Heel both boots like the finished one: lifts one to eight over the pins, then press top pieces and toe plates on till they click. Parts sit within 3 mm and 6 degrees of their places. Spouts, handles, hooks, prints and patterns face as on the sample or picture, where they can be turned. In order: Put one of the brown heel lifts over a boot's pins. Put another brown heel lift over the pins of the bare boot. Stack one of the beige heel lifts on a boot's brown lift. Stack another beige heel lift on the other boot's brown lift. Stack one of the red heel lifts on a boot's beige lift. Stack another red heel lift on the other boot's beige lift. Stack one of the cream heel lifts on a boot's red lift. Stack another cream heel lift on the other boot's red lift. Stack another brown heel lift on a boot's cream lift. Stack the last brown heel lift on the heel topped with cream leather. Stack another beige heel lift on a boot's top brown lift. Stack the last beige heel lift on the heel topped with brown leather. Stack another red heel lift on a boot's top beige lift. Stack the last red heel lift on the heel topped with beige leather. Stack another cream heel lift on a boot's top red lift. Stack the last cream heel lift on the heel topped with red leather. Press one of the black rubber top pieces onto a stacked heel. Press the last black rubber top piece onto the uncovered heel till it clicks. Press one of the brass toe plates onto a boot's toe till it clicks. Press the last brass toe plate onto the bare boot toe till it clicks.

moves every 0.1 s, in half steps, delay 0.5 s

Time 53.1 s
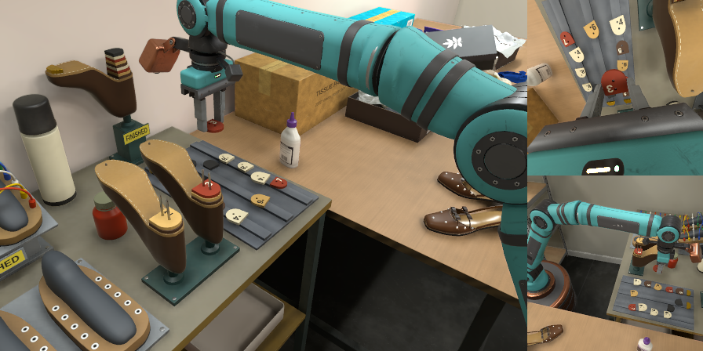C535 R474604444500600500441500420041

R469518337
R471536355
R477546379498502501500
R485546417
R493540450
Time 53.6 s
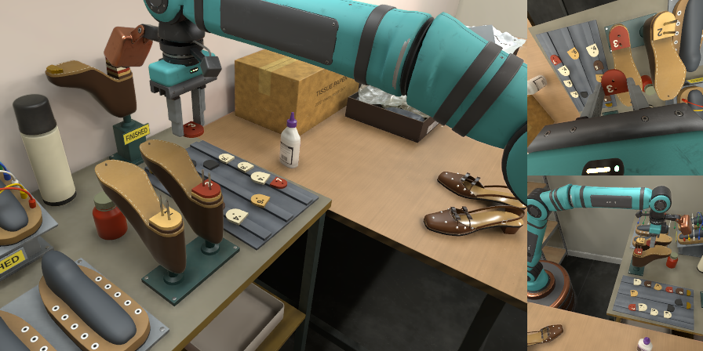C535 R467593414500600501440501420041

R497526477
hold
hold
hold
hold
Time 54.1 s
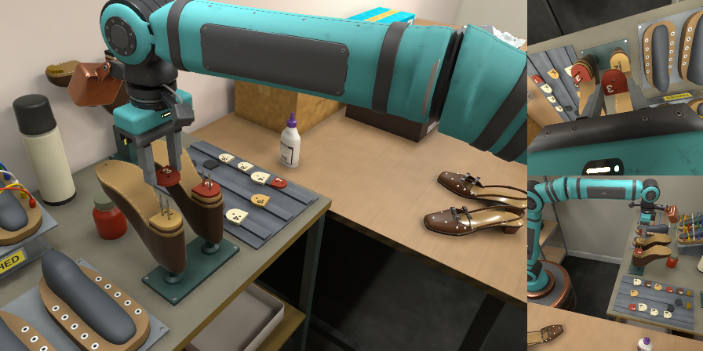C535 R462600386500600500439501421041

hold
hold
R503498501
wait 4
R504502498
R504510498
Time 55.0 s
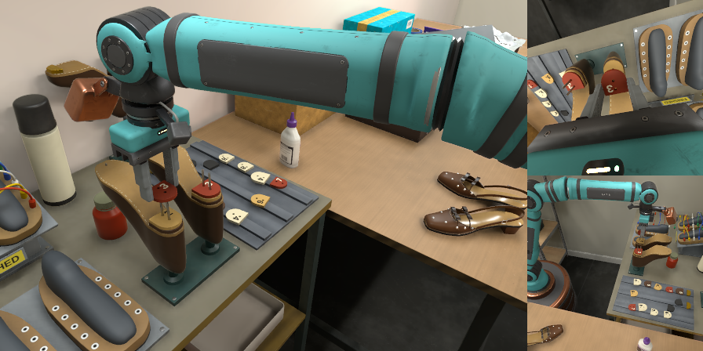C535 R461603384500600500439500421041

R504516498
R502524499
R502534499
R502544499
R502546499
R502542499
R502532499
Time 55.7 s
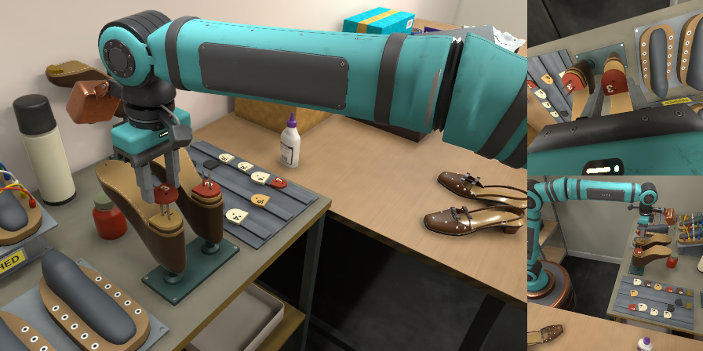C535 R461605384500600500439500421041

R502520499
R502510499
hold
R502500499
hold
